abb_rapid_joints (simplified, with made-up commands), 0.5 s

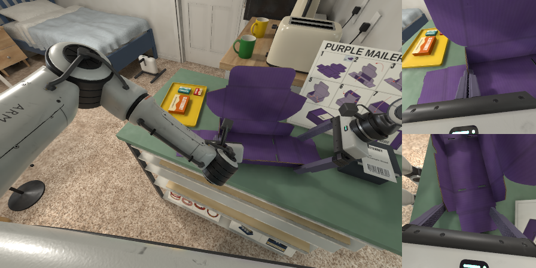R joints 72 69 -84 100 100 -63 -47, 467 -286 34, 13 39 -91, 95 -30 0, 128. L joints 89 3 -123 106 31 -82 125, 500 -7 19, 77 1 -64, 2 -100 1, 2. Torso joints 396. Base. Head 8 52. Camera 141 10 498, 61 8 -79, 13 -99 0
T_ROB_R: MoveAbsJ [71.6,68.9,-83.9,99.7,99.6,-62.6,-47.4], v10, fine, tool0;
T_ROB_R: g_MoveTo 127.8;
T_ROB_L: MoveAbsJ [88.6,3.1,-122.7,106.4,30.8,-82.3,125.1], v10, fine, tool0;
T_ROB_L: g_MoveTo 2.2;
Set_torso [396.1];
Set_base [0.0,0.0,0.0];
Set_head [7.5,52.0];

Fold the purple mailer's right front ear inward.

T_ROB_R: MoveAbsJ [70.4,63.7,-81.6,88.8,104.5,-62.5,-55.0], v100, fine, tool0;
T_ROB_L: MoveAbsJ [87.3,3.1,-123.6,104.7,31.1,-80.2,124.8], v30, fine, tool0;
T_ROB_L: g_MoveTo 0.0;
Set_torso [395.1];
